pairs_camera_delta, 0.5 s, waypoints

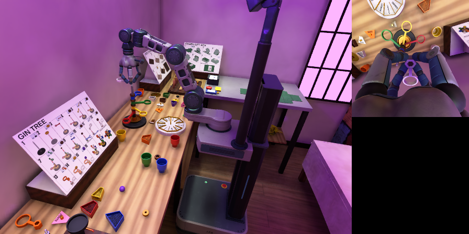R -276 -222 1261, -4 86 51, -97 10 -24, 20, tips 0 -19 156, 19 0 156, 0 20 157, -19 0 156. Base. Camera 802, 4 -86 -51

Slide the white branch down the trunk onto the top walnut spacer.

position x=-4 y=-29 z=+46 rotation rx=-0.3 ry=+12.2 rz=+7.5 grip=-14 thumb thumb_x=+0 thumb_y=+22 thumb_z=-12 index index_x=-32 index_y=+0 index_z=-21 middle middle_x=+0 middle_y=-33 middle_z=-22 ring ring_x=+33 ring_y=+0 ring_z=-21 | base forward=+0 left=+0 turn_left=+0.0
